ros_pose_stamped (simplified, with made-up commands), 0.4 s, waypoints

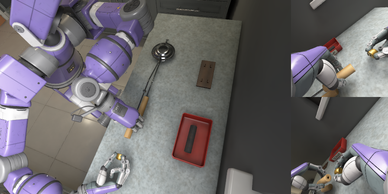R 529 -220 65, -22 98 0, 96 22 -18, 13, tips 14 32 124, 23 59 126, 6 62 125, -10 43 56. L 507 -109 72, 1 -2 -100, -99 -13 -1, 19, tips 15 -27 124, 21 -61 126, 4 -61 126, -13 -59 121. Base. Camera 714 -173 633, -35 30 -89, 84 52 -16
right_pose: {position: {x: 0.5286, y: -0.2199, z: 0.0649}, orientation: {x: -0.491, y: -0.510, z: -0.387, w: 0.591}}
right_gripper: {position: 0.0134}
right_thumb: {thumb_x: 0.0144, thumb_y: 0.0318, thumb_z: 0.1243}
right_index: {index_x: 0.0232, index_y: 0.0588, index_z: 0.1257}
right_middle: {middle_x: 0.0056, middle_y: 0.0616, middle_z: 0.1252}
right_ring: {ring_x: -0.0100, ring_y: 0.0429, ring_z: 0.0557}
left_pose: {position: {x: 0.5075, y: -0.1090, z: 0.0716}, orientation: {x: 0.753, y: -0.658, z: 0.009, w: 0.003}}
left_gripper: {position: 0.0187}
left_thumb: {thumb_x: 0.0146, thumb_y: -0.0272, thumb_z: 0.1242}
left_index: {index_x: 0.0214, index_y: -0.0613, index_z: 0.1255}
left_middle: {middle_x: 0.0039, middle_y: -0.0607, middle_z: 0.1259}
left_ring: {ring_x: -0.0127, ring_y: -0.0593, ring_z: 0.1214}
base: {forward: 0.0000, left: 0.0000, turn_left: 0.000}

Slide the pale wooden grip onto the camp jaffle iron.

right_pose: {position: {x: 0.5171, y: -0.1677, z: 0.0659}, orientation: {x: -0.492, y: -0.506, z: -0.385, w: 0.594}}
right_gripper: {position: 0.0000}
right_thumb: {thumb_x: 0.0161, thumb_y: 0.0479, thumb_z: 0.1193}
right_index: {index_x: 0.0212, index_y: 0.0479, index_z: 0.1218}
right_middle: {middle_x: 0.0056, middle_y: 0.0528, middle_z: 0.1214}
right_ring: {ring_x: -0.0100, ring_y: 0.0429, ring_z: 0.0556}
left_pose: {position: {x: 0.4981, y: -0.0676, z: 0.0713}, orientation: {x: 0.753, y: -0.658, z: 0.009, w: 0.004}}
left_gripper: {position: 0.0038}
left_thumb: {thumb_x: 0.0144, thumb_y: -0.0421, thumb_z: 0.1202}
left_index: {index_x: 0.0206, index_y: -0.0525, index_z: 0.1223}
left_middle: {middle_x: 0.0041, middle_y: -0.0580, middle_z: 0.1243}
left_ring: {ring_x: -0.0124, ring_y: -0.0564, ring_z: 0.1203}
base: {forward: 0.0001, left: 0.0000, turn_left: 0.000}
